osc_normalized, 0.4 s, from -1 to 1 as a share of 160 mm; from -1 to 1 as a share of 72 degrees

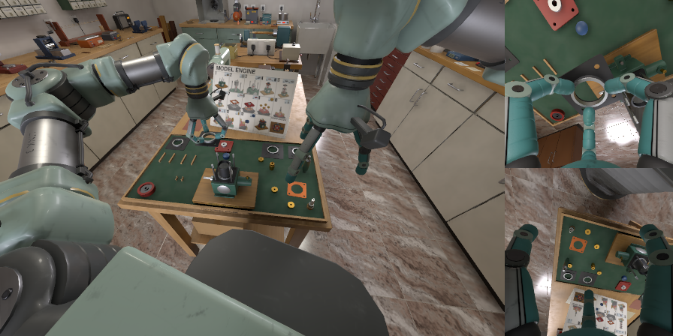R 383 -3 292, 0 0 -100, 0 100 0, 142, tips 0 -82 147, 71 41 147, -71 41 147. L 483 345 178, 1 0 -100, 25 -97 0, 44, tips 0 31 133, 26 -15 133, -26 -14 133. Base. Head 22 47. Camera 99 31 534, 63 25 -74, 37 -93 0

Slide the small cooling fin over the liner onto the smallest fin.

[0.000, 0.000, 0.000, 0.000, 0.000, 0.000, -1.00, 0.000, 0.000, 0.000, 0.000, 0.000, 0.000, 0.000, 0.000, 0.000, -0.293, -0.388, 0.006, 0.000, 0.000, 0.000, 0.58, 0.000, 0.000, 0.000, 0.000, 0.000, 0.000, 0.000, 0.000, 0.000, 0.000, 0.000, 0.000, 0.000, 0.000]
